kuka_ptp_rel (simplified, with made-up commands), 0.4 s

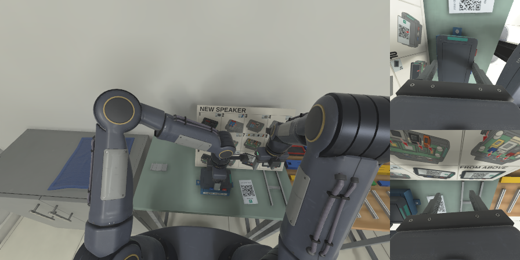R joints -29 34 -48 110 7 42 -23, 426 -274 72, 0 0 -100, 10 -99 0, 69. L joints -17 52 34 103 -50 59 -10, 365 -65 71, 0 0 -100, -100 0 0, 83. Torso joints 532. Base. Camera 53 4 695, 68 5 -73, 7 -100 0

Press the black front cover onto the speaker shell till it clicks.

L: PTP_REL {A1 -0.06, A2 0.12, A3 -0.07, A4 -0.03, A5 -0.07, A6 -0.08, A7 0.07}
L: GRIP(97.9)
